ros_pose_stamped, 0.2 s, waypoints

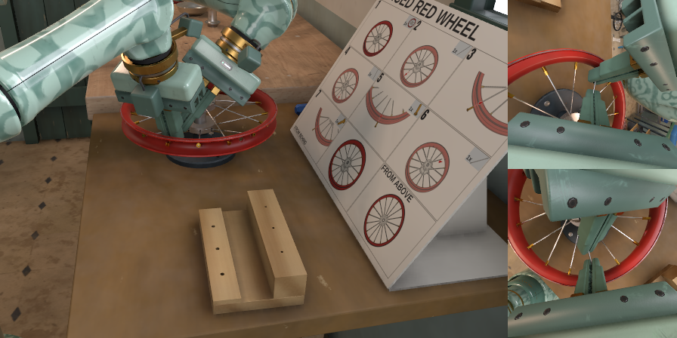R 540 130 75, 3 34 -94, 100 -8 0, 2. L 543 167 80, -50 -41 -76, -82 -7 57, 0. Base. Camera 805 -490 406, -19 84 -50, 97 24 3
right_pose: {position: {x: 0.5399, y: 0.1299, z: 0.0750}, orientation: {x: -0.722, y: -0.669, z: -0.129, w: 0.117}}
right_gripper: {position: 0.0024}
left_pose: {position: {x: 0.5428, y: 0.1670, z: 0.0804}, orientation: {x: 0.727, y: -0.595, z: -0.069, w: 0.337}}
left_gripper: {position: 0.0003}
base: {forward: 0.0000, left: 0.0000, turn_left: 0.000}

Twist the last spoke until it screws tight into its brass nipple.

right_pose: {position: {x: 0.5398, y: 0.1295, z: 0.0745}, orientation: {x: -0.722, y: -0.669, z: -0.130, w: 0.117}}
right_gripper: {position: 0.0000}
left_pose: {position: {x: 0.5434, y: 0.1664, z: 0.0806}, orientation: {x: 0.710, y: -0.651, z: 0.015, w: 0.268}}
left_gripper: {position: 0.0000}
base: {forward: 0.0000, left: -0.0001, turn_left: 0.000}
